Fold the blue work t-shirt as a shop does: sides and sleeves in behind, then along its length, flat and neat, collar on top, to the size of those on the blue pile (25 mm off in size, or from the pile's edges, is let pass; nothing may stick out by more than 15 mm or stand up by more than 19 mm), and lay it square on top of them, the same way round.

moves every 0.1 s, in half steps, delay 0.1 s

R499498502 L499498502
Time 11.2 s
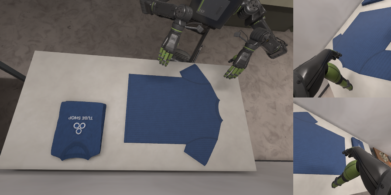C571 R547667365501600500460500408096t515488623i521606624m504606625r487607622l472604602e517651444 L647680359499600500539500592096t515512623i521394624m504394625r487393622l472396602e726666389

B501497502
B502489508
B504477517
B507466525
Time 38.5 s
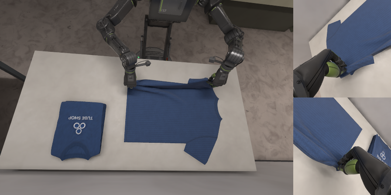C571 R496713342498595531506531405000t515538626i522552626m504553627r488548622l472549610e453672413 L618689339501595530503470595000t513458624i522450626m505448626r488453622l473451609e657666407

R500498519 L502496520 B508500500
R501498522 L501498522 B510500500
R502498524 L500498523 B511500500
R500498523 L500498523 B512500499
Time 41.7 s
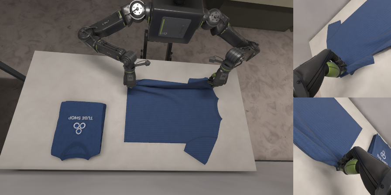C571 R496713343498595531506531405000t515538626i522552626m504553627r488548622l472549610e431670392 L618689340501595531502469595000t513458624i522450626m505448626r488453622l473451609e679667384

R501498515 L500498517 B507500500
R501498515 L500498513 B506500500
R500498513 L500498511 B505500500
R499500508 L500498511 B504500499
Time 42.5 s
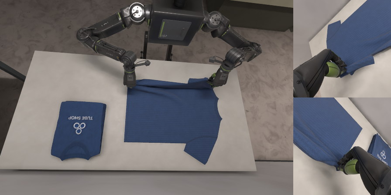C571 R496713343498595531506531405000t515538626i522552626m504553627r488548622l472549610e430670390 L618689340501595531502469595000t513458624i522450626m505448626r488453622l473451609e680666383

hold
hold
hold
R499498496502504501500 L500502489502498501500e499496496
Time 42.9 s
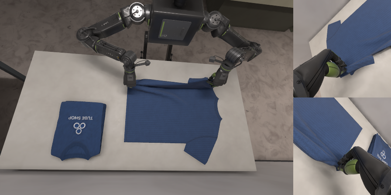C571 R496713343498595531506531405000t515538626i522552626m504553627r488548622l472549610e430670390 L618689340501595531502469595000t513458624i522450626m505448626r488453622l473451609e680666383

R500500489504508499500 L500506477504496499500e495492485
R499500485506512500500 L499510468506494500500e490500480
R498500482508514501500 L498514463506492500500e485508476
R498502482509514499500 L497518461506492500500e482504472
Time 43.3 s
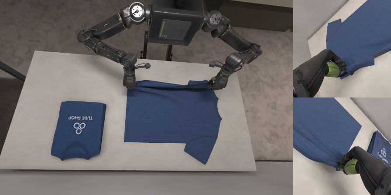C571 R496714340501593536498536407000t515538626i522552626m504553627r488548622l472549610e432671386 L618692333499594535498465594000t513458624i522450626m505448626r488453622l473451609e678666379

R498504482509516499500 L498520459508492501500e484498473
R498504480509518499500 L498520457508490501500e482500472
R498504480511518500500 L500522458509490499500
R498506480511518500500 L499526460509490499500
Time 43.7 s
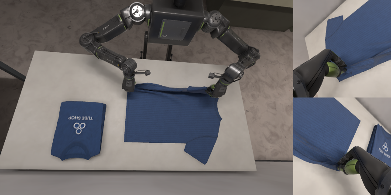C571 R495715335507590542486543411000t515538626i522552626m504553627r488548622l472549610e435673382 L617696323496591542492458590000t513458624i522449626m505448626r488453622l473451609e674667372

R498506482511518500500 L499528461510490501500
R498506482510518497500 L500528464510490501500
R497508484510518497500 L499528466510492501500
R498510487510516497500 L499530468510492501500
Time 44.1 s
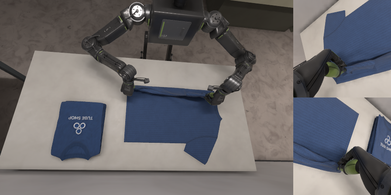C571 R495717331516586549474551418000t515538626i522552626m504553627r488548622l472549610e438674379 L617704314492586550486449585000t513458624i522449626m505448626r488453622l473451609e668670367

R498510487510516497500 L500530470510492501500
R498510489508516496500 L500528475509492503500
R499510491507514498500 L499526478508494503500
R499508491507512498500 L500524483506494500500
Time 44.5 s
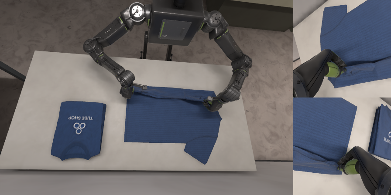C571 R495719329523583552467556424000t515538626i522552626m504553627r488548622l472549610e439676377 L617709309488583555483444581000t513458624i522449626m505448626r488453622l473451609e664672363

R500506494505510498500 L500520487506496500500
R499504497 L500510494
R500500500500502500500 L500502500500498500500
hold
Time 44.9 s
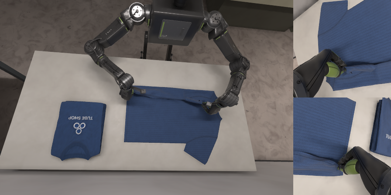C571 R495720327526581553464559427000t515538626i522552626m504553627r488548622l472549610e440677376 L617712307486581557481441578000t514458624i522449626m505448626r488453622l473451609e662673361

hold
R499498502
hold
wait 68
R501502498503500499500 L500506494504500501500
